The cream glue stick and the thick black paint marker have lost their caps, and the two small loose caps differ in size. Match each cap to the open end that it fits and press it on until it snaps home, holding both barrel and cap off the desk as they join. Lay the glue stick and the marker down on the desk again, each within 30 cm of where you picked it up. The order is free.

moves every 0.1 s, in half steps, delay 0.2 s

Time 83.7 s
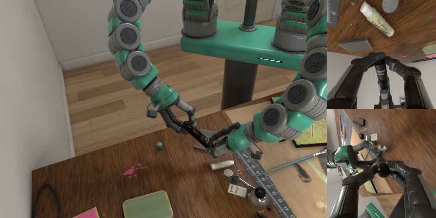C541 R510642395562574472433568531013t500485644i512518646m488514644e482553464 L526658388435570531449490415008t500514644i512501644m488479647e596567407

R508508499 L496498502
R506504499 L498500502
L498500502
hold
hold
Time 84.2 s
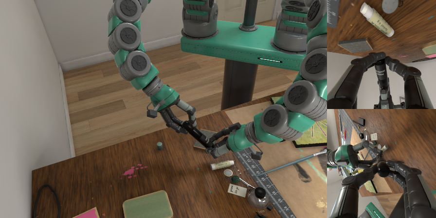C541 R510642396562574472433568531013t500485644i512518647m488514645e482553464 L526659387435569531449490415007t500514644i512501643m488479647e596568406

R504502500 L498500502
R502500500 L500502500
R500498500 L502502500
L502502500i500505497m500519494
R498498500 Lt500485493i500503498m500517494
Lt500484493i500504498m500519494
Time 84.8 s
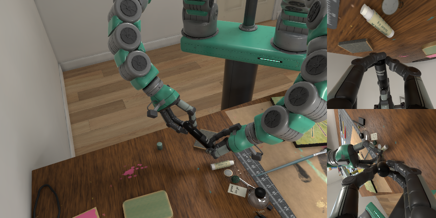C541 R510642396562574472433568531013t500485644i512518647m488514645e482553463 L526659387435569531449490415006t500514644i512503643m488478647e596568406

hold
Lt500483492
Rt500521490i500480492m500484494
Rt500507497i500493498m500494498
Rt500499500i500501500m500501500
Rt500499500i500501500m500501500
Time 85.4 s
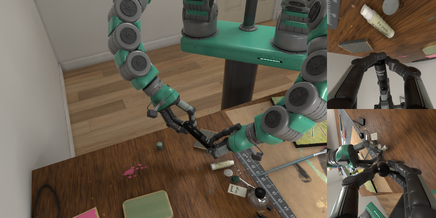C541 R510642396562574472433568531014t500485644i512518647m488515645e482553463 L527659387435569531449490415006t500514644i512503643m488478647e596569406

Rt500499500i500502500m500502500
Rt500499500i500502500m500502500
Rt500495500i500505500m500506500
Rt500492500i500506499m500509500
Ri500504499m500509500 Lm500521493
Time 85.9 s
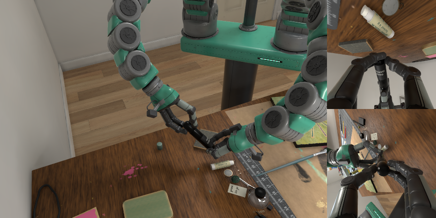C541 R510642396562573472433568531022t500481645i512522647m488519646e482553464 L527659387435569531449490415006t500514644i512502643m488478647e596569406

Rt500495501m500505501 Lt500489495i500500501m500517494
R500498502 Lt500490496m500516495
R494494503
R487488506m500499500 Li500501500
R477476509
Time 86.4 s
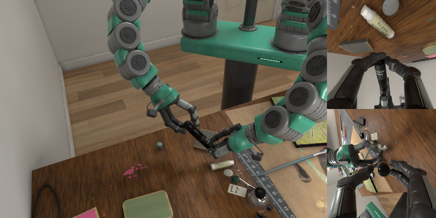C541 R510641396562573472433568531035t500474646i512526646m488527647e481552464 L527659387435569531449490415007t500514644i512502644m488478647e596569406

R469470512t500501500
R473484509500498504500i500499500m500499500 L493500491498502498500
R483502506499494510500 L486500481493504493500
R483516506500490520500 L479498476485510488500
R477524507501486528500 L477496474478514484500
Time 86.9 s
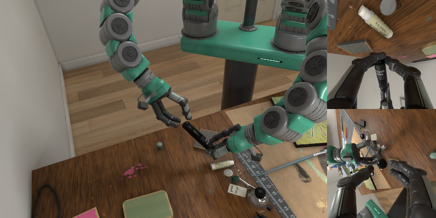C541 R504637398560576473431566530034t500474646i512525646m488526647e479549467 L525659386437571531447490416007t500514644i512502644m488478647e594569406

R473526507502484532500 L475498475476516481500
R471526509502482532500 L475498473477518478500t500487495i500501499m500518494
R471528509502482532500 L475496471477520476500t500485493i500503498m500519493
R471528507504482532500 L475498471477520476500t500484493i500504498m500521493
R473528507506480532500 L475500471477520478500t500483492i500505498m500522492
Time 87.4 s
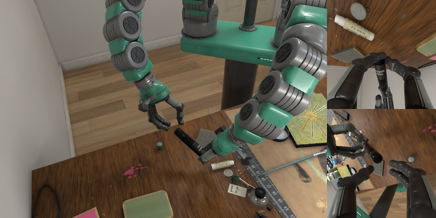C541 R496644401541590482412544519034t500474646i512525646m488525647e486548463 L519659378456586524432484429007t500514644i512502643m488478647e578565408

R473530509506480532500 L473500473479520478500t500485493i500503499m500520493
R475534509508480531500 L473502475481520476500t500483492i500504498m500522492
R479534508508480531500 L475502473481520476500t500485493i500503499m500520493
R483536508509480529500 L477510474483522476500t500487494i500502499m500519493
R487536506509480527500 L477518478485522476500t500488495i500501500m500518494
